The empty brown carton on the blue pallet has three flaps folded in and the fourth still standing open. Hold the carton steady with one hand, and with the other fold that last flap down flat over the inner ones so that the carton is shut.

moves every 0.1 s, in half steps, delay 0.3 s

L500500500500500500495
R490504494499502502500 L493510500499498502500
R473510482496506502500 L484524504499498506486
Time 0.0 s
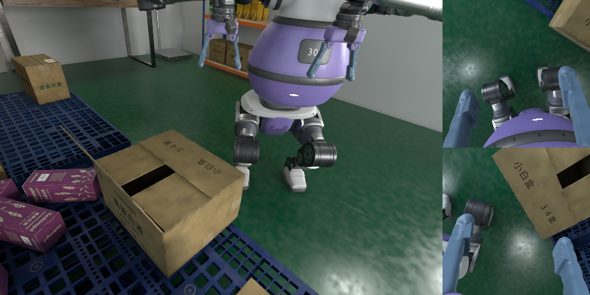C533 R504550438500600500400500499100e442507488 L582546417500600500400500499100e662499417

R453518469495512501500 L470540508499496511500
R437526457492516502500 L460554509498494512488
R426530448488516505500 L455566511497492517500
R420532443488518505500 L450574511496490519488
R415534440488520505500 L447576511496490519500
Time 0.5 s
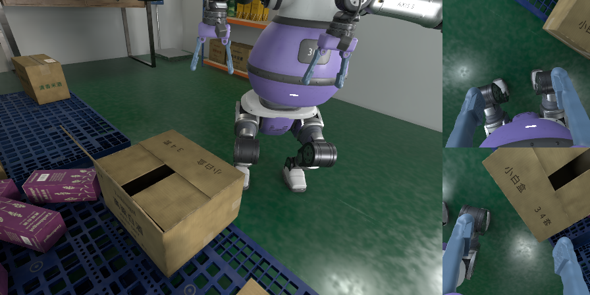C533 R496553433498600497400499506100e441500491 L577553418495600499400495497081e661503417

R415536440486520504500 L446576510496492519488
R416534441485522505500 L448576510496492519500e485550514
R416534438487522506500 L449578508496490519488e484550516
R416536438488520505500 L450578506495490520500e484556521
R417536439488520505500 L449578508495490520488e483558525
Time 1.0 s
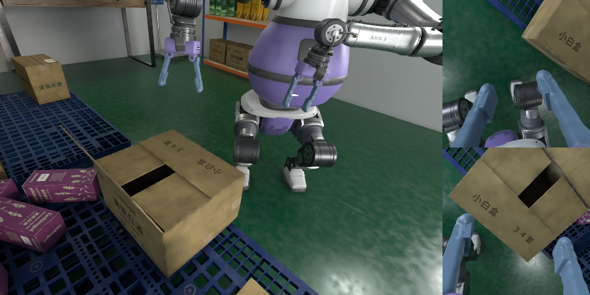C533 R473562417493599487403496524100e440490494 L563574421478597495403478489051e656518420

R418534437487520506500 L451578504496490519500e481556529
R419536435487522506500 L452580503498492520500e482556531
R442526453490516506500 L466558503498494515500e486528517
R477512480 L486524501e489484491
R498500496497502501500 Le488456477
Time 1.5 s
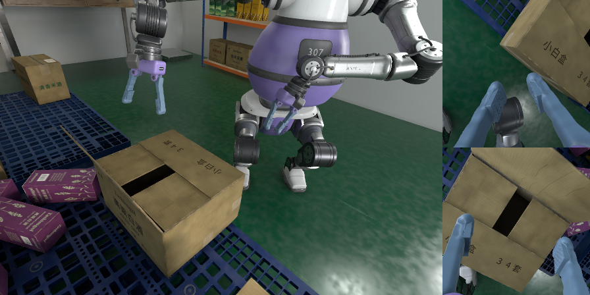C533 R450572400485596478410496543100e441506490 L549596423462592489410461481029e650533426

Le486450476
R493502492497502501500 L496508500499498502491e487460483
R463518467494510503500 L479538500497496510500e479504504
R432532445491516504500 L464568498498492515500e478548527
R421538436489520503500 L457582498499490518500e474568541
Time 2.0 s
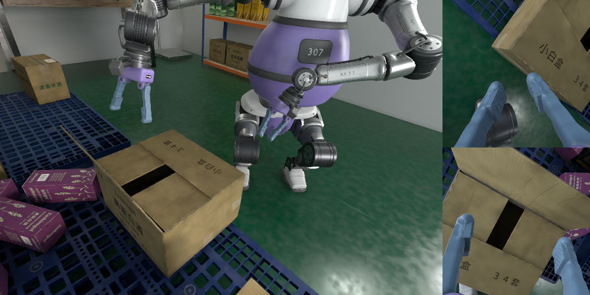C533 R444574395482595476413496548100e443512488 L546601423458590487413456480029e646529424

R420534434488520505500 L457580494496490519500e473570547
R427532435487520506500 L461576492496492519500e474564550
R435532440488518505500 L468572491496492516500e475556548
R447528451493512505500 L477562492496494511500e473540540
R458520460495506504500 L484550491499498506500e471520527
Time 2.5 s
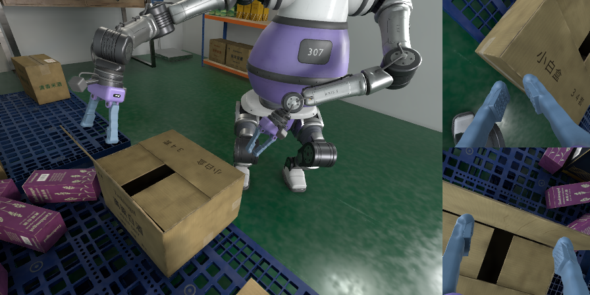C533 R425583380475592471422499562100e449525477 L536620422446582482422443474020e639539431

R471514470 L489534491e470504515
R481510480 L492520493e477498508
R492504491 L498510496e489498503
Le497500501
hold
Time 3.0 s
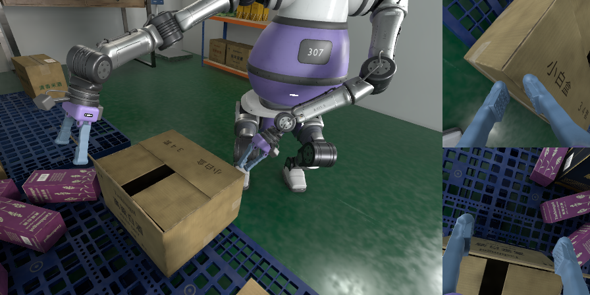C533 R414589369471590468427500568100e458530461 L530634420441578479427437473020e631548440

hold
hold
Le496492495
Le490484490
Le488482489
L499502497
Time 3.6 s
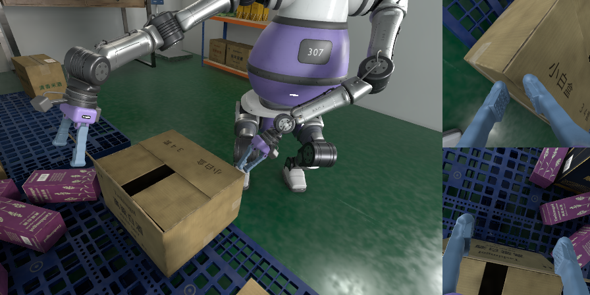C533 R413589368470590468427500568100e459530459 L530635419441578479427438473020e629548441

L498506496e490496501
L499510495e491500504
L499510495499498502500e493502505
L498510499e494502506
L500510500500500500500e493504508
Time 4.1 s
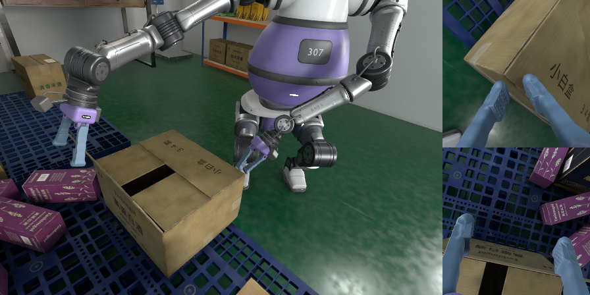C533 R413589368470590468427500568100e459530459 L530635419441578479427437473020e626545439

L502512501e492502507
L500512500e490500506
L500512500e489500503
L500500500
hold
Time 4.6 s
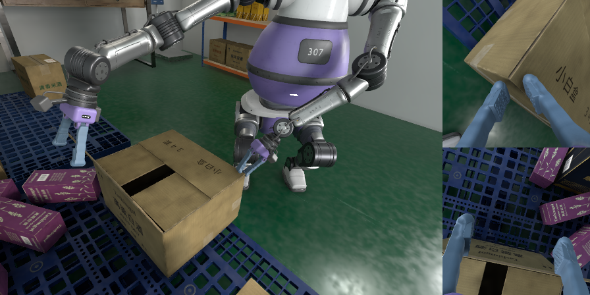C533 R413589368470590468427500568100e459530459 L530638418441578478427437473020e624545441

hold
hold
hold
hold
L497500498e496504507
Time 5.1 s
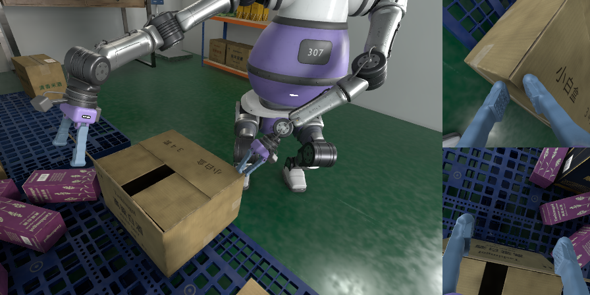C533 R413589368470590468427500568100e459530460 L530638418441578478427437473020e624545440

L492500493e492502509
R500500500 L494504494
L498504496
hold
hold
hold
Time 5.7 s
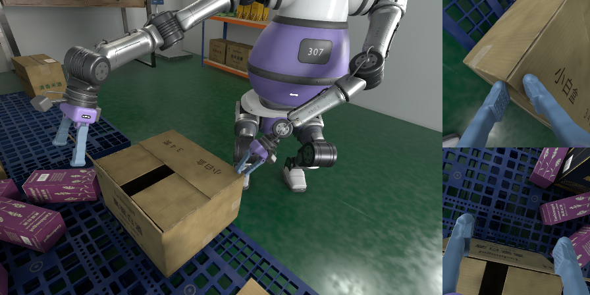C533 R413589368470590468427500568100e459530459 L529638417441578478427437473020e622545441

R498520499
R498540499501500498500
R501554498
R503554502
R518540517503500499500
R531518534504500498500
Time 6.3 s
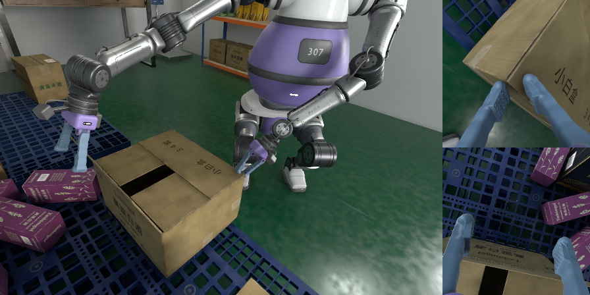C533 R413597368471590468427500568100e462532457 L529638417441577478427437473020e622545442

R544498548505502496500
R555490561508500493500
R564496569510500490500
R569504572511500488500
R569518572512500486500
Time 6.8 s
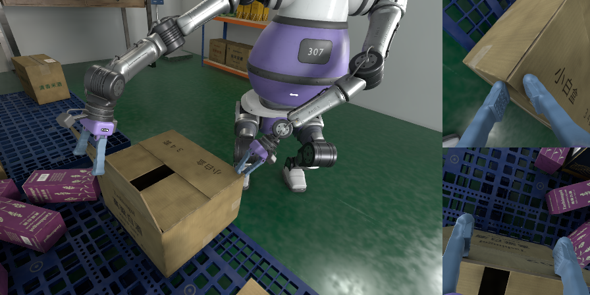C533 R421601376473592471427500569100e459535465 L529638417441577478427437473020e622545442

R567530573514500487500e480484546
R564542569515500486500
R562552565515500486500
R556564560515500486500
R549572551513500485500
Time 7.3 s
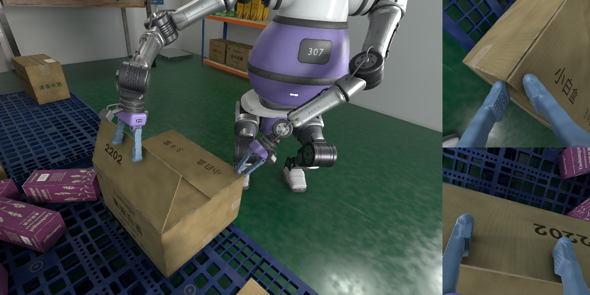C533 R439605396482597482427499568100e451532483 L529638417441577478427437473020e622545442

R539576541512500486500
R529576530510500490500
R520568521509500492500
R511556513508498493500
R506536506505500496500
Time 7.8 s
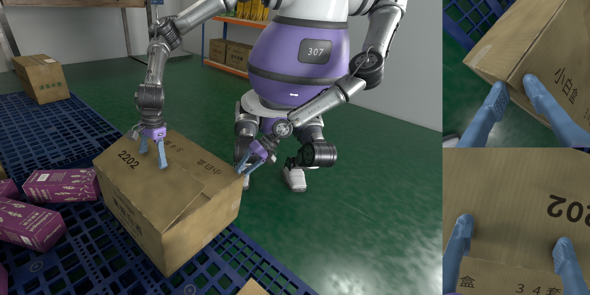C533 R453624410495600494427500569100e453537487 L529638417441577478427437473020e622545442

R503520502504500498500
R502512501
R500508500
R498506499
R498504499
